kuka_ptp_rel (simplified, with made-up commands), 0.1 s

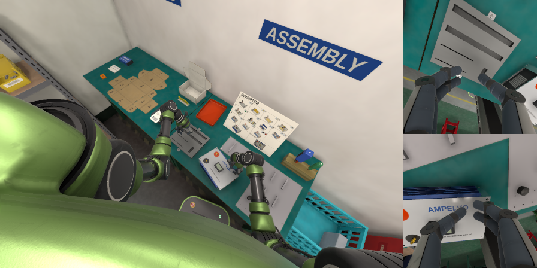R joints -17 -6 92 29 -67 133, 405 -70 105, -16 -3 -99, -50 -86 11, 12, tips 0 -15 145, 12 14 147, -12 14 146. L joints 20 12 78 39 -101 77, 517 307 149, 0 -1 -100, 5 -100 1, 30, tips 0 24 146, 12 -23 146, -12 -23 146. Torso joints 810. Base. Camera 95 25 1015, 45 18 -87, 36 -93 0

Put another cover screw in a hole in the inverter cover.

R: PTP_REL {A1 3.37, A2 -2.25, A3 1.97, A4 0.95, A5 -1.96, A6 -3.17}
R: GRIP(11.4)
L: GRIP(30.4)
